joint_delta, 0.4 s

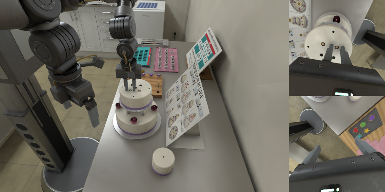R joints 129 42 -118 126 -73 23 -75, 431 -291 1213, 0 0 -100, 91 -42 0, 110. L joints 102 2 -114 95 -66 10 100, 492 30 1057, 0 0 -100, -99 -12 0, 24. Torso joints 880. Base. Camera 670 -595 1579, -13 74 -66, 98 17 0

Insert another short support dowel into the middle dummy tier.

R500500500501500500501500 L527512510522493519509500 B500500500
